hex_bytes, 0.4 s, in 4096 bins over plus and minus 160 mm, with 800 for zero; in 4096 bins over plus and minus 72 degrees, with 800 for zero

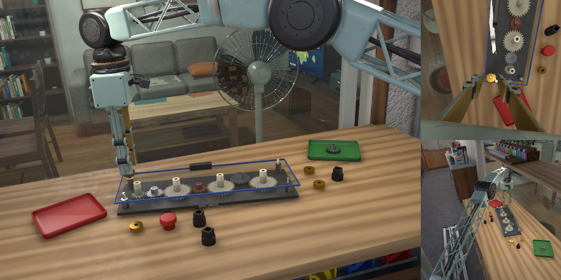R -248 408 935, 0 100 0, 2 0 -100, 44. Base. Camera 495, -3 36 93, 100 7 0

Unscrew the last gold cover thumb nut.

7FF801852800800800C08800800800
